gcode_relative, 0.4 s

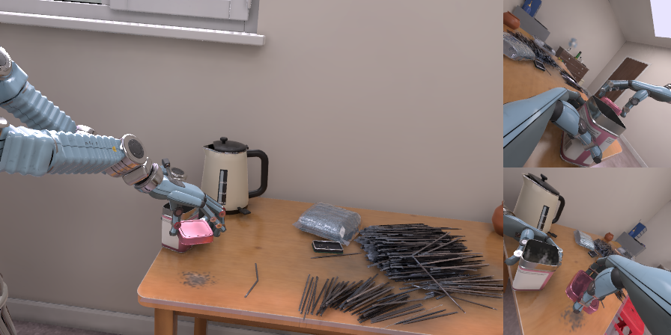R 618 62 815, -9 0 -100, 85 53 -7, 77, tips 22 59 130, 25 153 126, 7 153 128, -12 149 123, -28 156 103. L 574 197 761, -35 -92 -21, -94 35 0, 79, tips 16 -37 128, 25 -132 128, 7 -132 127, -11 -133 122, -28 -130 106. Camera 815 -827 1287, -7 94 -33, 99 10 8

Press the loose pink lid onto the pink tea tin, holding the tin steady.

T1 G91 G1 X-13.5 Y43.5 Z41.4 A-0.4 B0.4 C15.5 S61.7
T1 M100 (ring) 0.7 5.0 -3.7
T2 G91 G1 X0.0 Y0.0 Z0.0 A0.0 B0.0 C0.0 S63.4
